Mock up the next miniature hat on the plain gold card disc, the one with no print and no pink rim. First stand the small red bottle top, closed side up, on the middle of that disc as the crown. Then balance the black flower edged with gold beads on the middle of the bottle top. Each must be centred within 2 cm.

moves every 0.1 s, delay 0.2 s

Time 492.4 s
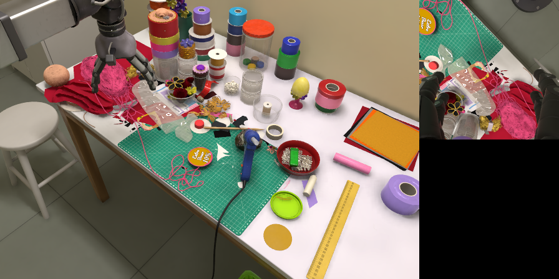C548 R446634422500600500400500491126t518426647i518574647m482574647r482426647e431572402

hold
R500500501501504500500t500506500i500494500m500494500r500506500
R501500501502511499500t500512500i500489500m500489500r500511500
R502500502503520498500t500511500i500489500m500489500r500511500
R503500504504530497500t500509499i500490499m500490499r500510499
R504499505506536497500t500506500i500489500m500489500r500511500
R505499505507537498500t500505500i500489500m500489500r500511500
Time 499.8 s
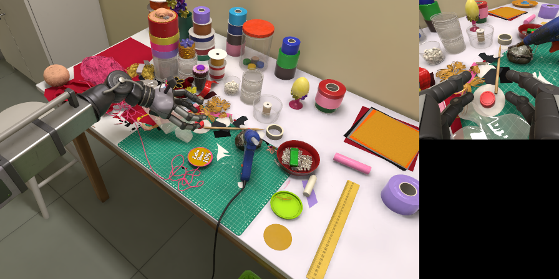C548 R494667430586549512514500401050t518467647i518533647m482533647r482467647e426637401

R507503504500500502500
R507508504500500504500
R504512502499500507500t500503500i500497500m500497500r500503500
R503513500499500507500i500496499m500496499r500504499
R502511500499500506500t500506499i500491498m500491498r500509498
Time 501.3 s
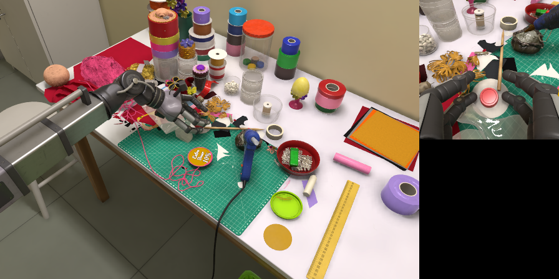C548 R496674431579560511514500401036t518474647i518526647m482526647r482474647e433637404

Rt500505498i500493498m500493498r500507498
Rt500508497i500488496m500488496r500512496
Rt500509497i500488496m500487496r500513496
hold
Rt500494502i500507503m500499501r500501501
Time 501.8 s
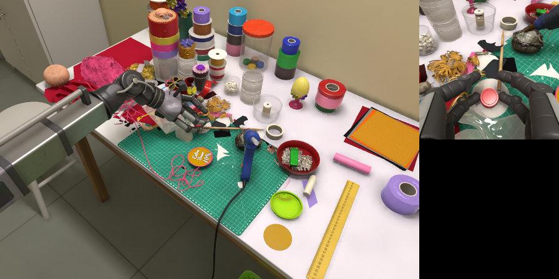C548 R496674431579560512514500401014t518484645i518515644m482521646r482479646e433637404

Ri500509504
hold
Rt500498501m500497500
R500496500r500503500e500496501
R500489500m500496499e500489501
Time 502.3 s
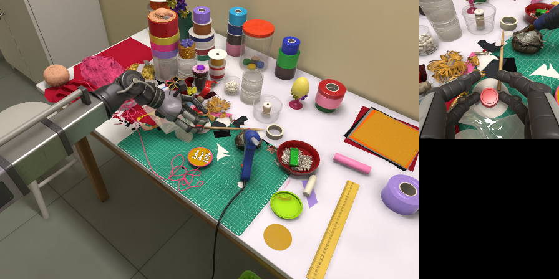C548 R496674431579560512514500401022t518480646i518519646m482522647r482478647e433637404

R500482500r500504499e500482501
R500476500m500496499e499479501
R500471500m500496499e498477500
R500471500r500504499e498477500
R500474500m500495499r500505499e499478501
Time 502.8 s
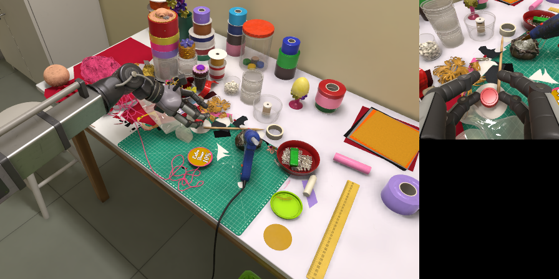C548 R496666431579560512514500401024t518480647i518519646m482522647r482478647e433628403

R500474500e500477501
R500475500m500495498r500505498e500478501
R500474500m500494498e500477501
R501473500r500506498e500477501
R500474500e500478500
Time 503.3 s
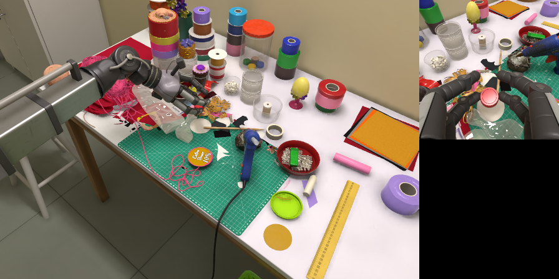C548 R496654431580559512514500401024t518480647i518519646m482521647r482479647e433618403

R500475500m500494498e500478501
R500476500e500478501
R500475500e500478501
R500477499m500493498r500507498e501478501
R500481500e502479501
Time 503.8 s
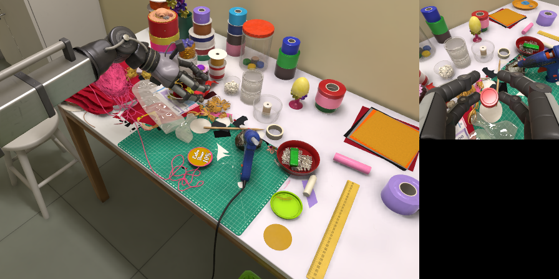C548 R496642431580559512514500401024t518480647i518519646m482521647r482479647e433605404

R501489500e502487501
Rr500508498
hold
hold
Rm500492498
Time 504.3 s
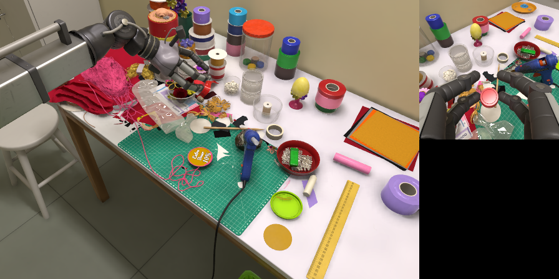C548 R497634431579561511514500401024t518480647i518519646m482521647r482479647e433597404

Rr500508498
R502499498
R509498492500500499500
R518496484500500498500r500509497
R529494475500499496500m500491497
R536492467501499495500
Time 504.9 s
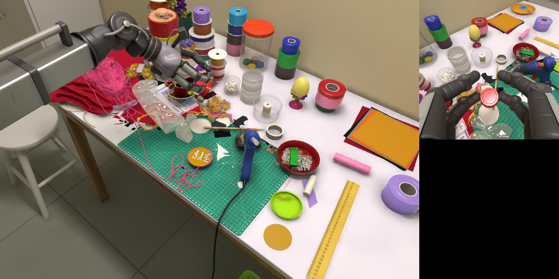C548 R499634429579560512515500401024t518480647i518519646m482521647r482479647e434597402

R537492463501498495500
R535492461501498495500
R535492459501498496500
R533493458501499496500m500490497r500509498
R531494457500499496500
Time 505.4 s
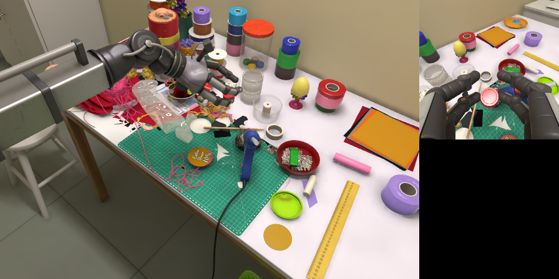C548 R518629410583553515517500402024t518480647i518520646m482521647r482479647e447597386

R528494456500499497500
R526495454501498497500r500510497
R524496452
R522497451500499498500
R520497450500498498500
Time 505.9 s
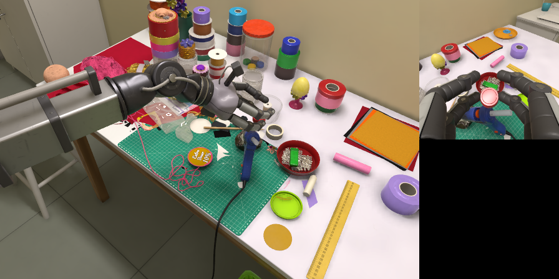C548 R533627387586548518521500402024t518480647i518520646m482521647r482479647e459597364

R517498450500498499500m500489497
R515500448
R512501448500499500500r500511497
R509501450499498501500
R506502452
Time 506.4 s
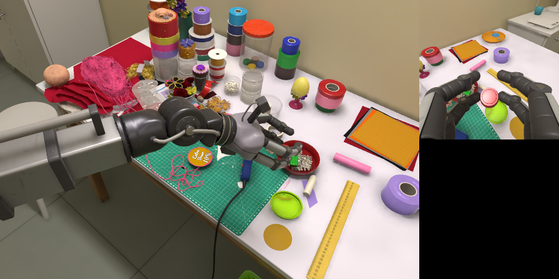C548 R543626360586547521523500403024t518480647i518520646m482521647r482479647e466597340

R504502461499499501500
R502502471
R501502482500500501500m500488496r500511496
R500501493
hold
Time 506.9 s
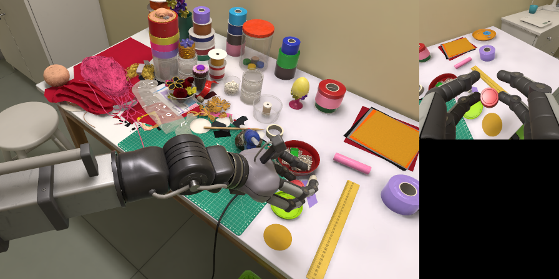C548 R545627339585548523526500403024t518480647i518520646m482521647r482479647e469597320

R500500500
hold
R500501500
R500505500r500511497e500505499
R500511500e500511499
R500517500m500487496r500512497e500518499
R500523500e501521500
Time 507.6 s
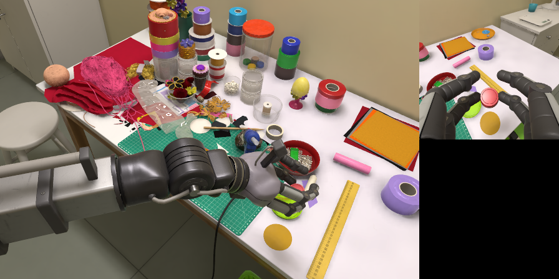C548 R545628338584549523526500403024t518480647i518520646m482521647r482479647e469597318

R500528500r500512496e502522500
R500529500e502523500
R500528500e501523500
R500525500e500522500
R500526500e500522500
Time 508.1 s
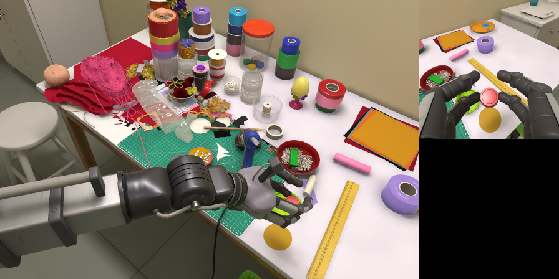C548 R545639338584550522526500403024t518480647i518520646m482521647r482479647e469609318

R500525500e500522500
R500525500r500513496e500522500
R500526500e500523500
R500525500m500487496e500522500
R500525500e500523499
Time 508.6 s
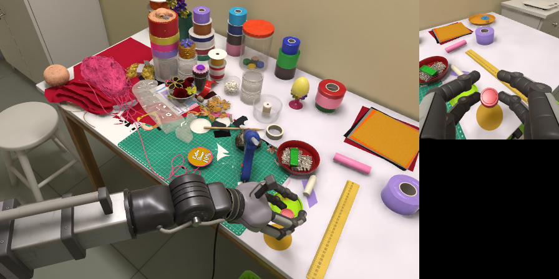C548 R545652338584550522526500403024t518480647i518520646m482521647r482479647e469621318

R500525500e500523499
R500524500e500523499
R500521500r500513495e499523499
R500515500m500486495e498517499
hold
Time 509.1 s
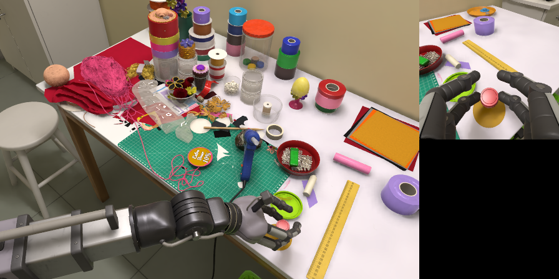C548 R545665338584550522526500403024t518480647i518520646m482521647r482479647e469636318

hold
hold
hold
R500504501499500502500
R501507502499500504500
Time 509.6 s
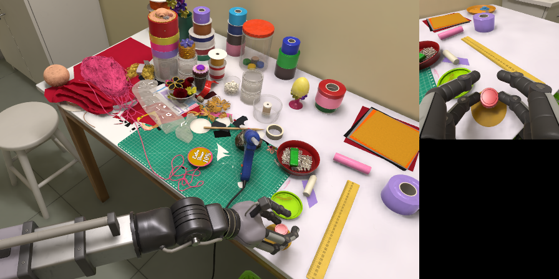C548 R545668338584549523526500403024t518480647i518520646m482520647r482479646e469638318

R502510502499500505500r500514496
R502511501498500506500
R501511501498500506500
R501510500499500505500
R501507500499500504500
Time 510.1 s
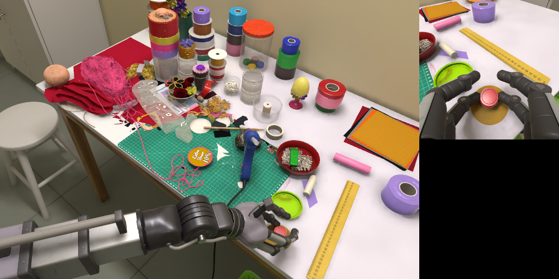C548 R546672339580556521526500403024t518480647i518520646m482520647r482479647e472638319

R500505500499500503500
Rm500486495
Rt500497500i500503500m500488496r500511496
Rt500492500i500509500m500495497r500505497
Rt500490500i500511500m500499497r500500497
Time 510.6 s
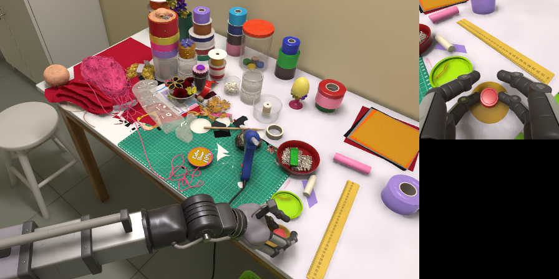C548 R546675339577560521526500403024t518480647i518520646m482520646r482479647e474638320

Rm500501498r500499498
Rm500503499r500497499
Rm500504500r500496500
Rm500506501r500495501
Rm500507502r500494502
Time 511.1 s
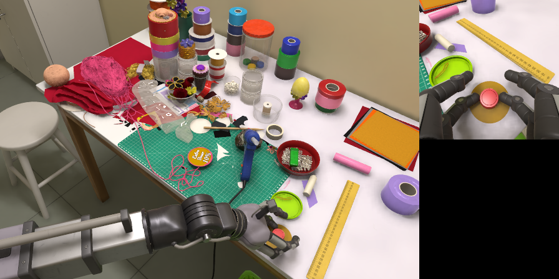C548 R546675339577560520526500403045t518469647i518531647m482523644r482477644e474638320

Rr500494502
Rm500505502r500494502
Rm500505501
Rr500495501
hold
Rm500503501
hold
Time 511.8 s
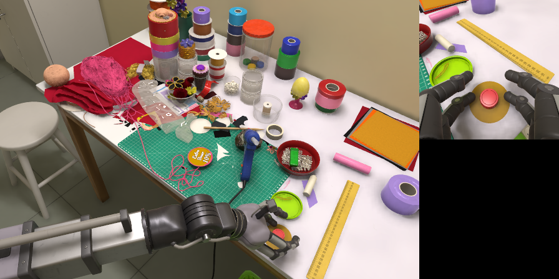C548 R545675339577560521526500403046t518469647i518531647m482531646r482470646e474638320

Rr500497501
R501501500r500498501
hold
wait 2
R501498500r500499501e501497500
R501493500e501492500
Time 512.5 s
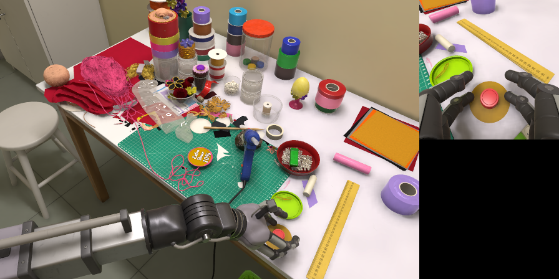C548 R545675339577560521526500403046t518469647i518531647m482531647r482468647e474638320

R501486500m500501500e501486500
R500480500m500498499r500502499e500481500
R500475500e499478499
R500471500e497477499
R500471500e498478499
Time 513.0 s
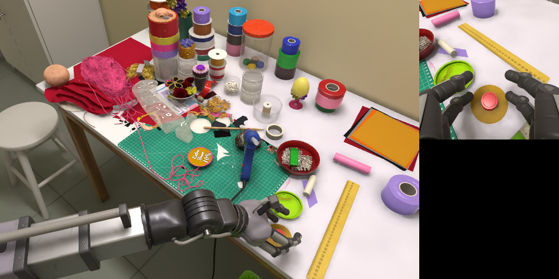C548 R546669339577560520526500403046t518469647i518531647m482532647r482468647e474630320

R500474500e499478499
R500474500e500478500
R500475500e500477500
R500475500e500478500
R500475500e500478500
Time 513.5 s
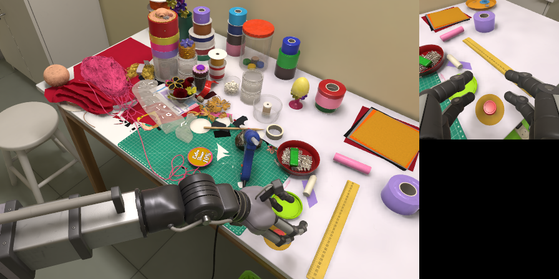C548 R546656339578559521526500403046t518469647i518531647m482531646r482469647e473620320

R500474500e500478499
R500475500e500477500
R500475500e500478500
R500475500e500478500
R500474500e500477500
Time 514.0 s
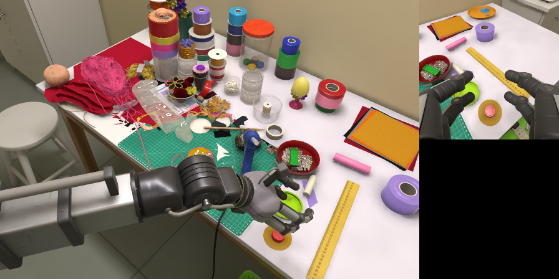C548 R546644339578559521526500403046t518469647i518531647m482531646r482469647e474608320

R500478500e501478500
R500484500e503481500
R500491500e502489500
R500498500
hold
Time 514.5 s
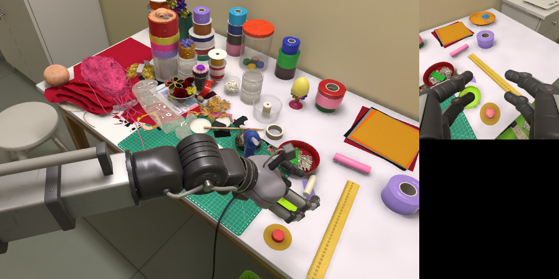C548 R546633339577560521526500403046t518469647i518531647m482531646r482469647e474596320

hold
hold
R500499510500500499500t500497500i500503500m500502500r500497500
R500497521500500498500t500491500i500508500m500508500r500492500
R500495536501500497500t500488500i500511500m500511500r500488500
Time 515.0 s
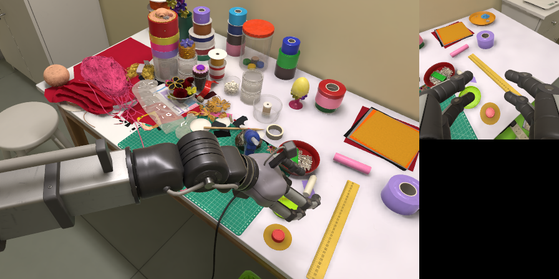C548 R546632339577560520526500403046t518469647i518531647m482531646r482469647e474595320

R499494547501500496500i500509500r500491500
R496493554501501496500
R493494553501501496500
R491494552501500496500
R489494552501500497500m500501500
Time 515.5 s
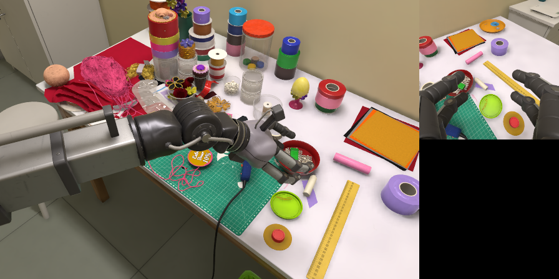C548 R544629364581555520525499403069t518457647i518542647m482542646r482458647e472595342

R487495551501501497500
R484495551501501497500
R482495551501500497500
R480496549
R478497549500500498500
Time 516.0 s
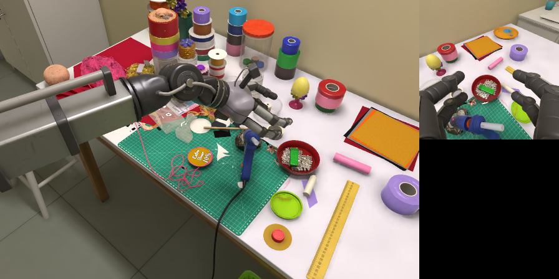C548 R538626389584551520523499403070t518457647i518543647m482543646r482458647e466595361

R476497548500501498500
R474497547
R472498546501500499500
R471499543500500499500
R469499542
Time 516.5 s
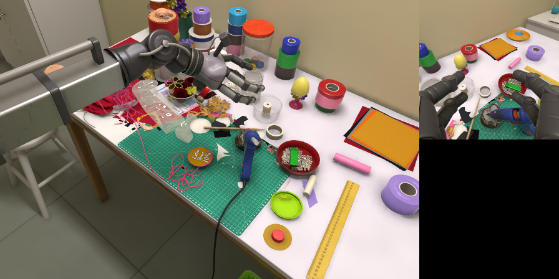C548 R525624415586548519522499402070t518457647i518543647m482543646r482458647e455595384

R466499543500501499500
R465499541
R463500539
R462501538500500500500
R461501536500501501500
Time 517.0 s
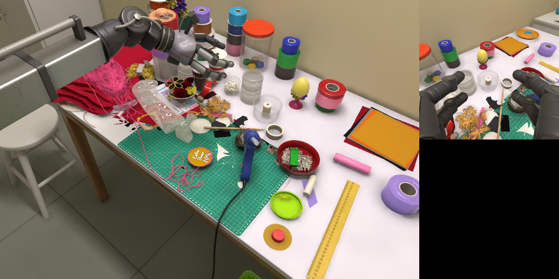C548 R508624437587547518521498402070t518457647i518543647m482543646r482458647e441595405

R461502535
R458502534
R458502531500500501500
R460502527
R465502524499500501500
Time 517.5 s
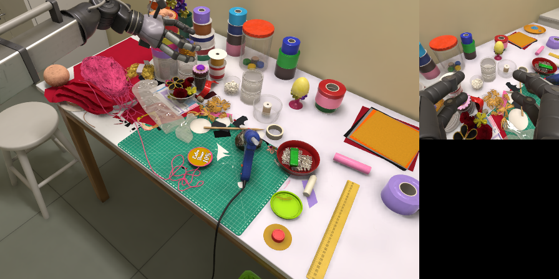C548 R486624456586547517520498402070t518457647i518543647m482543646r482457647e423595422

R473502518
R482502512500501501500
R491501505
R497500502500500500500
R500500500
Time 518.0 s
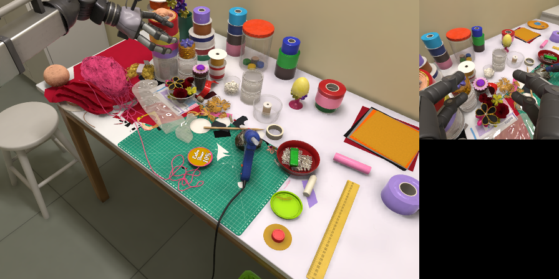C548 R471625466586549515519498402070t518457647i518543647m482543646r482457647e409595433

hold
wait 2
R500502500
R500507500e500507500
R500514500e500514500
R500521500e500519500
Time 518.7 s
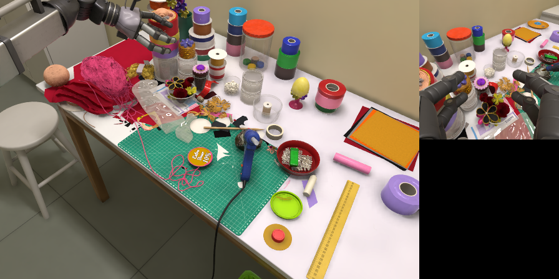C548 R471626466586549516519498402070t518457647i518543647m482543646r482457647e409595433

R500527500e501523500
R500529500e502523500
R500528500e502523500
R500526500e501522500
R500526500e501522500
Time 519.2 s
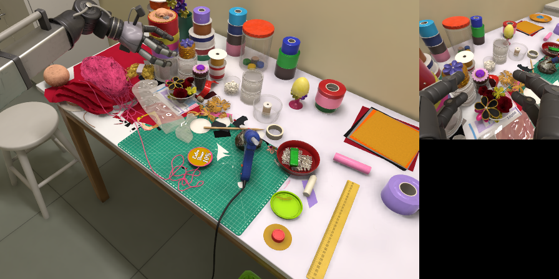C548 R471638466585550515519498402070t518457647i518543647m482543646r482457647e409605433

R500526500e501522500
R500526500e501522500
R500525500e500522500
R500524500e500522500
R500520500e499522499
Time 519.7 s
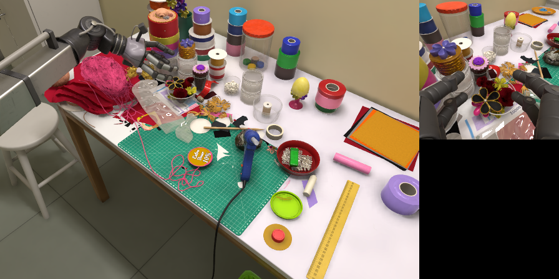C548 R471650466585550515519498402070t518457647i518543647m482543646r482457647e409618433

R500515500e498518499
hold
hold
hold
hold
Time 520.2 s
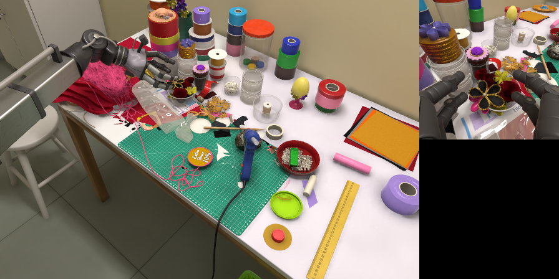C548 R471657466586549516519498402070t518457647i518543647m482543646r482457647e409627433

hold
R501503500498500502500
R502507501497500503500
R502509501497500505500
R501511500497500506500
R501510500498500506500
